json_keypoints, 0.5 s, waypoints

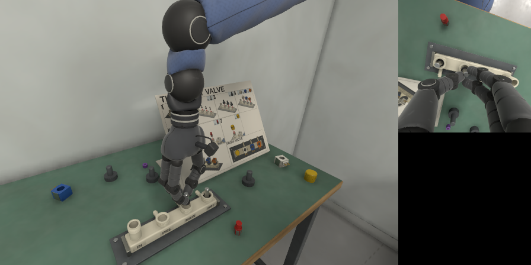R 691 -104 86, -5 7 -100, 0 100 7, 0, tips 0 -11 176, 15 14 179, -15 5 176. Base. Camera 412 152 439, 60 -66 -45, -73 -68 2
{"arm": {"points": [697.3, -112.4, 205.2, 691.2, -114.4, 85.0, 691.3, -94.4, 86.3], "thumb": [0.0, -11.5, 176.2], "index": [15.2, 14.0, 178.7], "middle": [-15.2, 5.4, 176.0]}, "base": [0.0, 0.0, 0.000]}

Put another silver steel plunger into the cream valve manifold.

{"arm": {"points": [698.8, -113.6, 201.3, 691.5, -114.5, 81.1, 691.6, -94.6, 82.6], "thumb": [0.0, -5.3, 173.7], "index": [15.2, 5.9, 175.4], "middle": [-15.2, 6.0, 176.1]}}
